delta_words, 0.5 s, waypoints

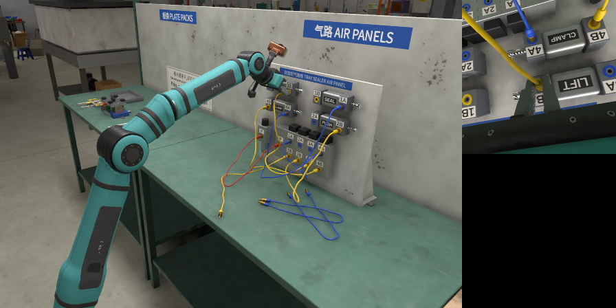R 212 362 1415, 64 59 49, -61 0 79, 13. Base. Camera 1597, 0 41 91, 100 0 0

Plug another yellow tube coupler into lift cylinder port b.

R right 13 down 3 away 10 tipaway 0 close 13 B500500500
